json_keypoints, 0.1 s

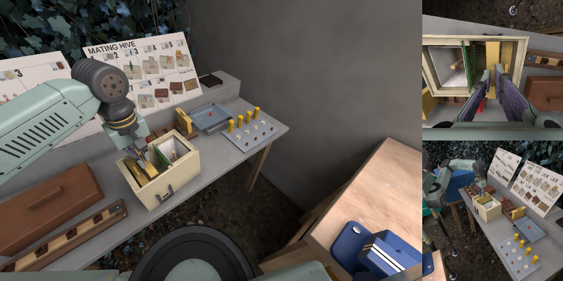R 558 107 171, 2 1 -100, -48 88 1, 7. Base. Camera 233 -21 548, 66 -18 -73, -26 -96 0
{"arm": {"points": [555.8, 105.2, 290.9, 564.3, 94.9, 170.8, 551.1, 119.0, 171.0]}, "base": [0.0, 0.0, 0.000]}

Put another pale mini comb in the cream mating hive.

{"arm": {"points": [554.7, 105.1, 286.9, 563.9, 95.6, 166.8, 551.2, 119.1, 167.0]}, "base": [-0.1, 0.0, 0.000]}
